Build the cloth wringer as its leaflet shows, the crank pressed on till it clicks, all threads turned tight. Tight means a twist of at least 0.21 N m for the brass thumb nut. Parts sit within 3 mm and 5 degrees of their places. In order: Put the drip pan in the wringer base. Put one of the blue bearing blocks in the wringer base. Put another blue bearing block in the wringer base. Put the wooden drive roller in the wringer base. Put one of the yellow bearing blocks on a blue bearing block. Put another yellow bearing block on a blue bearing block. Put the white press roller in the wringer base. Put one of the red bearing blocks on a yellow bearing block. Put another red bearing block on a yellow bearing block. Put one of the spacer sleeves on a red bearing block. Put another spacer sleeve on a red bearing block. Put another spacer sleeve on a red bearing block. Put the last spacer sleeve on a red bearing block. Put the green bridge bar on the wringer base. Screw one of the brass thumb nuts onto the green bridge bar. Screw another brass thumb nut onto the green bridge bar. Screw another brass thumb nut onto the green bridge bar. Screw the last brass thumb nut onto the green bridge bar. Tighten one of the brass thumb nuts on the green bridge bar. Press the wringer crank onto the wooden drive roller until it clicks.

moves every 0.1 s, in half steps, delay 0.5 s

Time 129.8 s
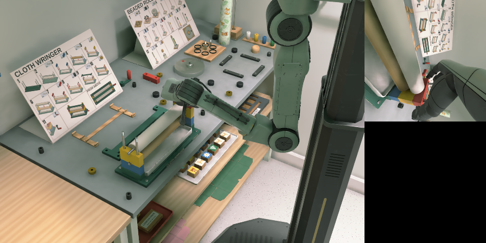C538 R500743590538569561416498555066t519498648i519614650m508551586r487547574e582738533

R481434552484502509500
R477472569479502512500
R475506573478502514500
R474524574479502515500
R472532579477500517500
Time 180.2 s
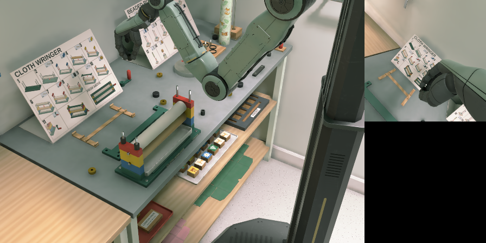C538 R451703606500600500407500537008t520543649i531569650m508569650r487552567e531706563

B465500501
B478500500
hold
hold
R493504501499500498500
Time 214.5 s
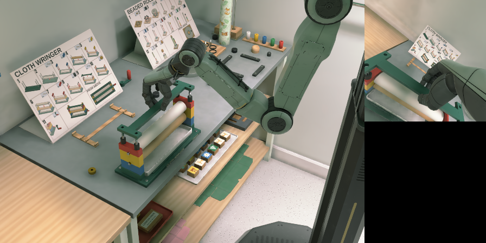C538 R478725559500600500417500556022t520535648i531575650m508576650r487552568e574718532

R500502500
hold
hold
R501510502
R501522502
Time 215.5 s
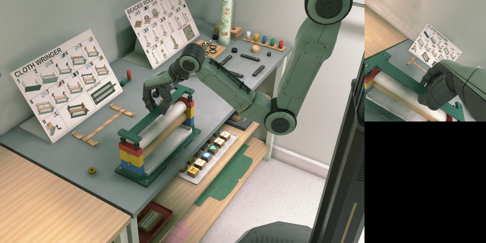C538 R478730559500600500417500556022t520535648i531575650m508576650r487552568e577718532

hold
R502500499t503521494i498489497m499491497
Rt501507498i499496499m500497499
R500498500t500499500i500501500m501500500
R500498500m500501500
R500496500
Rt500500499i500501500m500501500
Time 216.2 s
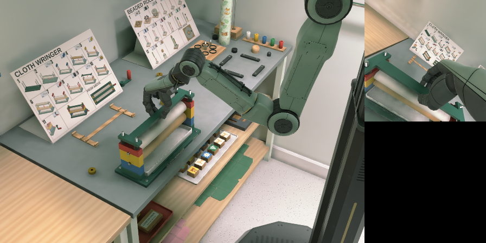C538 R478734559499600500417499556022t520535648i531575650m508576650r487552568e580719532

Rt500498500i500503500m500503500
Rt500494500i500508499m500507499r500499503
Rt500491500i500510499m500509499r500499506
Rt500493500i499508500m500507500r500499506
Rr500499506
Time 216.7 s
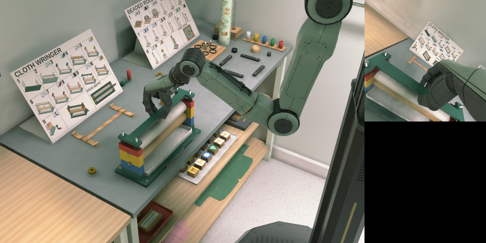C538 R478733559499600500417499556026t519532649i531577650m508578650r487552568e579719532

Rt500502500i499500500m500500501r500498507
R501480507t500503500r500498505
R500458518500502500500t501509499i500496499m500497499r500499501
R499450548498506501500t500501500i500498500m500498499r500500501
R497454581497510500500t500503500m500497499r499500500
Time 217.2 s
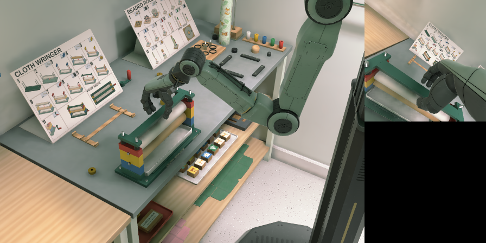C538 R478733559499600500417499556044t519524648i531587650m508587649r487551573e579719532

R496470600497512500500t499497501i500501501m500500501r500500501
R496486608498514501500i500500501
R498498609498514501500i500499500
R498504609500514503500t500499500
R498506609500514503500
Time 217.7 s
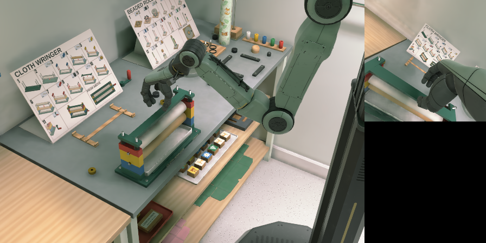C538 R478726564499600500419499558037t520529648i530586649m508586649r487549579e575718534

R496508608500514503500
R496508610500514503500
R496508610500514503500
R496508608500514503500
R496508608501514502500
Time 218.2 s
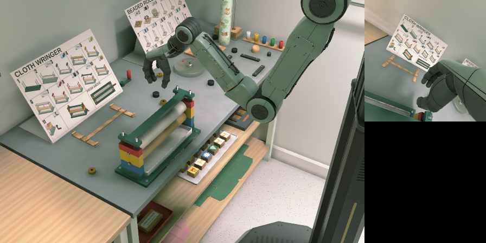C538 R477722593498600497427500568040t519527649i530585650m508586650r487549580e565714544

R496508608501514502500
R496508608500514503500
R496508608501516504500
R496508608501516504500
R496508608500514503500
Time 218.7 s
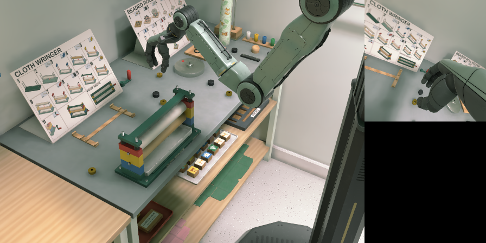C538 R476724624495600495436501577040t519526649i530585650m508586650r487549580e559709558

R495508609501514502500
R495508603503514503500
R495508596501512504500
R496506585503510503500
R497504571503510503500
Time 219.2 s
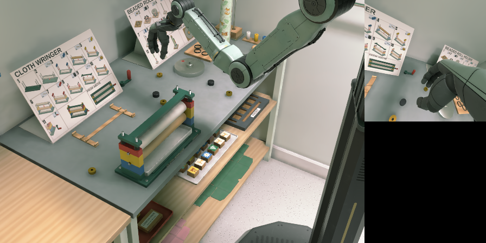C538 R475726654493600494447501585040t519526649i530585650m508586650r487549580e553699574

R496504545
R497502518
R497502500503502500500
R497500497
hold
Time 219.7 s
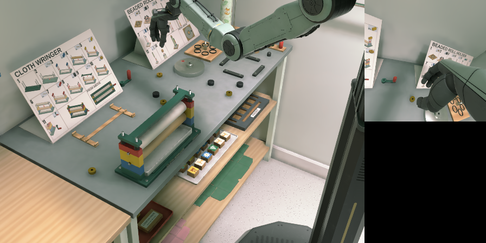C538 R475728682490599494457501590040t519526649i530585650m508586650r487549580e548683592

R499502498
R499514498e500514500
R500528500e498528501
R500540500e500538500
R500548500e500540500
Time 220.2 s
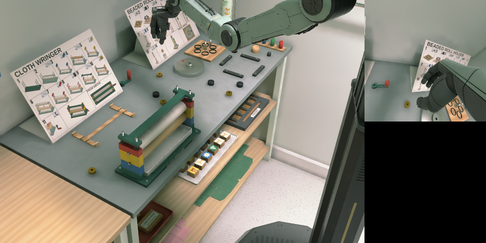C538 R474729689489599495461500592040t519526649i530585650m508586650r487549580e547678596

R500546500e500538500
R500538500e500536500
R500536500e500536500
R499534498e500538500
R499538498e500538500
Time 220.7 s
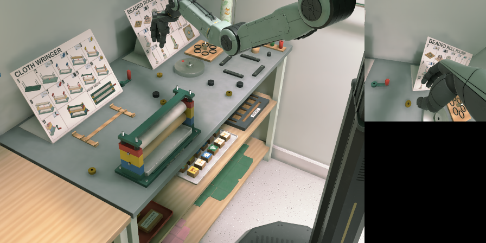C538 R474735689489599495461500592040t519526649i530585650m508586650r487549580e547684595

R500538500e500538500
R500538500e501538502
R500534500e500538500
R500536500e500538500
R500532500e500538500
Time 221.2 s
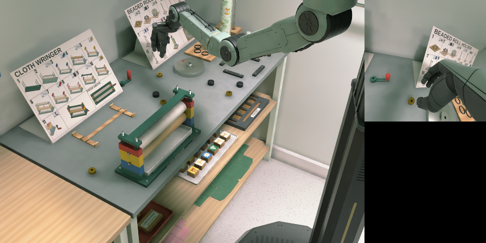C538 R474746689489599495461500592040t519526649i530585650m508586650r487549580e547694595

R500520500e500534500
hold
hold
hold
R502502499
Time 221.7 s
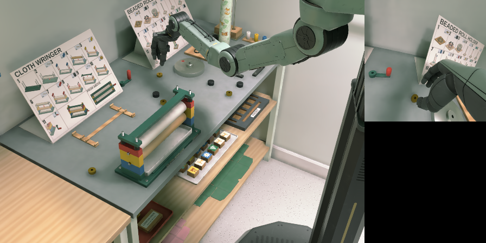C538 R474757689489599495461500592040t519526649i530585650m508586650r487549580e546705595

hold
R500508500
R499526498
R497544497
R499552498
